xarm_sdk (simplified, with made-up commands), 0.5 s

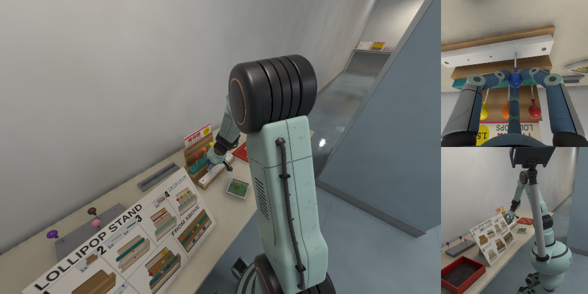R 431 -226 111, 44 -2 -90, 52 82 23, 22, tips 0 -17 146, 18 10 146, -17 9 146. Base. Camera 32 146 670, 52 -58 -63, -75 -67 0
arm.set_servo_cartesian([430.6, -225.6, 111.1, 165.4, 21.6, 142.2])
arm.set_gripper_position(131)
arm.move_thumb(0.0, -17.4, 145.9)
arm.move_index(17.5, 10.2, 145.6)
arm.move_middle(-16.7, 9.4, 146.2)
base.move(0.0, 0.0, 0.0)

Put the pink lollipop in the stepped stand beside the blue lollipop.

arm.set_servo_cartesian([430.6, -225.7, 110.7, 165.5, 21.5, 142.2])
arm.set_gripper_position(222)
arm.move_thumb(0.0, -26.3, 146.0)
arm.move_index(22.5, 13.4, 146.5)
arm.move_middle(-23.5, 13.0, 146.1)
